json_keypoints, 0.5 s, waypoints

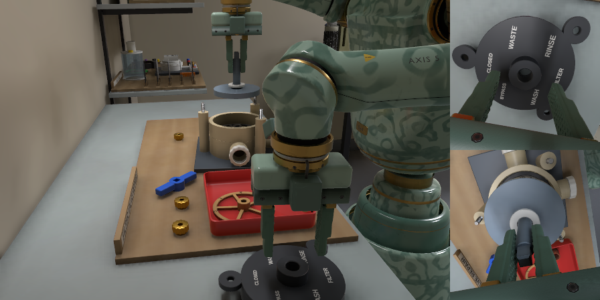R 491 6 234, 0 0 -100, -100 10 0, 17. L 489 480 81, 0 -1 -100, -99 11 0, 57. Base. Camera 621 858 372, -11 -92 -37, -99 12 -2
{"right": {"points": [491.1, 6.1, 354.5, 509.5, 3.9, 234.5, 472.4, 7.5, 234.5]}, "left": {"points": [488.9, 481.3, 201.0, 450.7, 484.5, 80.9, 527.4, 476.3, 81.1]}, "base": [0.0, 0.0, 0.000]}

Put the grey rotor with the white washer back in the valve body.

{"right": {"points": [491.4, 7.0, 312.7, 501.4, 5.4, 192.7, 481.5, 7.5, 192.7]}, "left": {"points": [490.5, 481.2, 200.7, 451.2, 483.4, 81.1, 527.0, 475.5, 80.3]}, "base": [0.2, 0.4, 0.000]}
